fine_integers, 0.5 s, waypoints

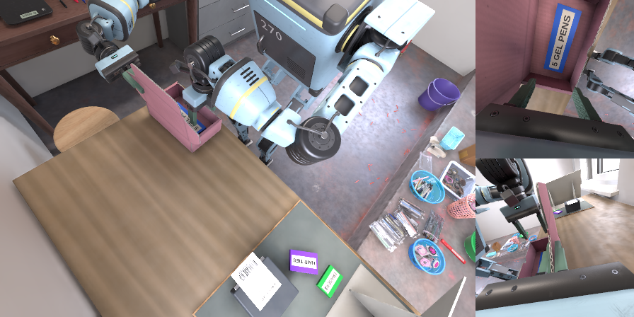R 551 -153 911, -8 98 -18, 99 7 -9, 3. L 456 7 875, 1 0 -100, -100 -9 -1, 72. Base. Camera 741 332 1448, -40 -23 -89, -71 69 15
55124,-15288,91086,-13241,-13108,-9958,260,45571,665,87549,-23094,21193,-107,7220,0,0,0

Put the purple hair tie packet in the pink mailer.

55108,-15255,91102,-13217,-13109,-9966,0,44367,19259,87732,-24832,19295,28,7220,1,7,0
